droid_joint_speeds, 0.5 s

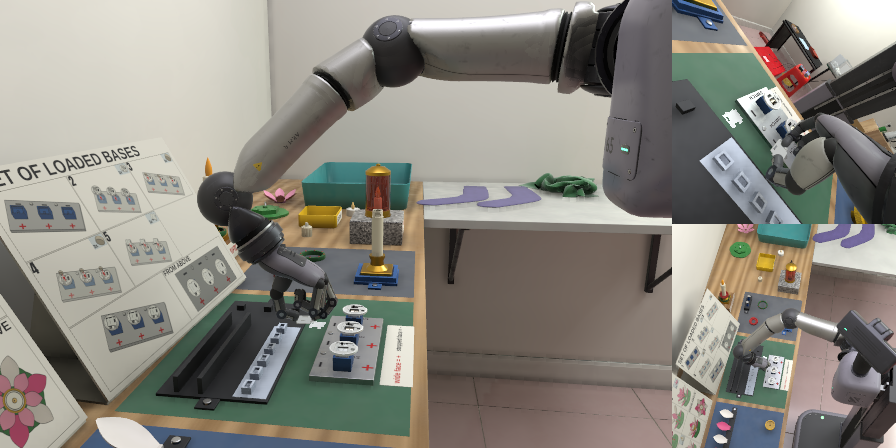R joints 97 15 36 65 140 83 20, 458 -135 38, 1 0 -100, -99 -12 0, 7, tips 15 26 91, 15 53 91, 6 37 54, -9 36 48. Torso joints 814. Base. Camera 304 532 353, 16 -96 -25, -99 -16 -1

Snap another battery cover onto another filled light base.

[0.17, 0.16, -0.06, 0.56, -0.10, -0.26, 0.19, 1.00, 0.000, 0.000, 0.000, 0.000, 0.000, 0.000, 0.000, 0.000, 0.000, 0.000, 0.000, 0.000, 0.000, 0.000, 0.000, 0.000]
